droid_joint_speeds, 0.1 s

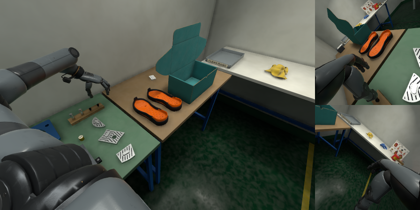R joints 29 48 -19 126 38 -97 46, 562 -211 208, 0 0 -100, 100 0 0, 96, tips 17 -13 122, 29 106 123, 6 107 125, -18 107 121. L joints -49 86 41 75 125 -66 -61, 340 696 131, -1 0 -100, -93 38 1, 68, tips 17 -5 124, 27 -89 125, 6 -89 125, -16 -89 121. Torso joints 623. Base. Head 42 42. Camera 114 56 584, 55 50 -67, 67 -74 0

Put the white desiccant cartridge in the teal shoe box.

[0.01, -0.01, -0.01, -0.02, 0.00, 0.01, 0.00, 0.00, 0.000, 0.000, 0.000, 0.000, 0.000, 0.000, 0.000, 0.000, 0.000, 0.000, 0.000, 0.000, 0.00, 0.00, 0.00, 0.01, 0.00, 0.00, 0.01, 0.30, 0.000, 0.000, 0.000, 0.000, 0.000, 0.000, 0.000, 0.000, 0.000, 0.000, 0.000, 0.000, 0.000, 0.052, -0.001, -0.35, 0.00, 0.00]
